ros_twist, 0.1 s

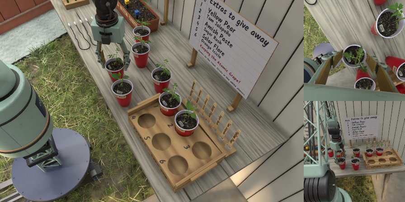R 522 -21 898, 0 0 -100, 80 -60 0, 97. Base. Camera 291 -800 1672, 29 52 -80, 87 -48 1

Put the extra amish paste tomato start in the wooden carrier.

twist: {linear: {x: 0.000, y: 0.000, z: 0.000}, angular: {x: 0.00, y: 0.00, z: 0.00}}
gripper: {position: 0.083}
cmd_vel: {linear: {x: 0.000, y: 0.000}, angular: {z: 0.00}}
